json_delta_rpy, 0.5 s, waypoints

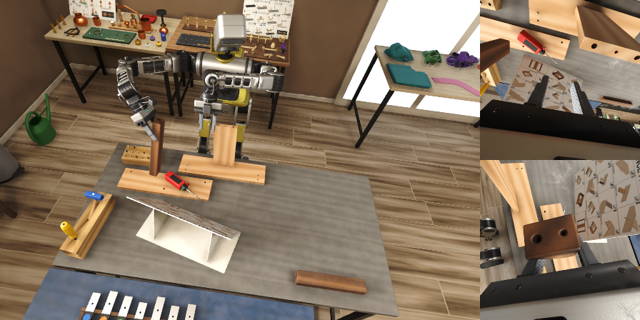R 563 -210 1060, 29 53 -80, 95 -6 31, 52. L 515 -1 1095, 38 0 -93, -1 100 0, 42. Base. Camera 1331 177 1921, -63 -2 -78, -12 99 8

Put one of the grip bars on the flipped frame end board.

{"right": {"position": {"x": -44.8, "y": 77.9, "z": -11.2}, "rotation": {"roll": 11.4, "pitch": 13.9, "yaw": 7.0}, "grip": 0.38}, "left": {"position": {"x": -0.2, "y": 0.6, "z": -0.2}}}
